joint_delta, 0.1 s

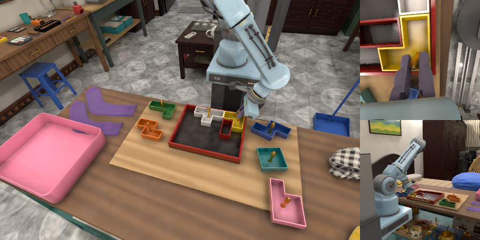R joints 9 51 49 124 -95 77 -29, 444 107 66, 8 -44 -90, -98 -17 0, 13. Torso joints 511. Base. Camera 1033 124 625, -62 -30 -72, -36 93 -8

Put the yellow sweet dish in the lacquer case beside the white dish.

R500500500500500500500511 B500500500
